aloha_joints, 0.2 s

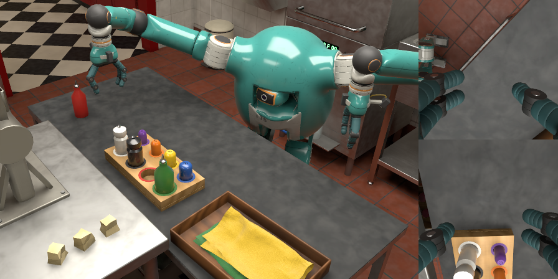R joints 123 111 -72 91 -73 111 41, 417 -513 197, 0 0 -100, -87 50 0, 70, tips 0 -44 145, 12 43 146, -12 43 146. L joints 134 90 -76 112 -64 102 65, 437 268 185, 1 0 -100, 98 17 1, 49, tips 0 34 145, 12 -33 146, -12 -33 146. Torso joints 360. Base. Camera 1552 228 902, -78 -26 -57, -33 95 0
[2.345, 1.566, -1.334, 1.963, -1.113, 1.782, 1.142, 0.39, 0.000, 0.034, 0.145, 0.012, -0.033, 0.146, -0.012, -0.033, 0.146, 2.145, 1.945, -1.255, 1.592, -1.282, 1.939, 0.720, 0.55, 0.000, -0.044, 0.145, 0.012, 0.043, 0.146, -0.012, 0.043, 0.146, 0.360, 0.000, 0.000, 0.000]

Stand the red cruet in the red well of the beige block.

[2.345, 1.565, -1.334, 1.963, -1.113, 1.782, 1.143, 0.39, 0.000, 0.033, 0.145, 0.012, -0.032, 0.146, -0.012, -0.033, 0.146, 2.116, 2.001, -1.254, 1.538, -1.308, 1.943, 0.602, 0.56, 0.000, -0.044, 0.145, 0.012, 0.043, 0.146, -0.012, 0.043, 0.146, 0.360, 0.000, 0.000, 0.000]
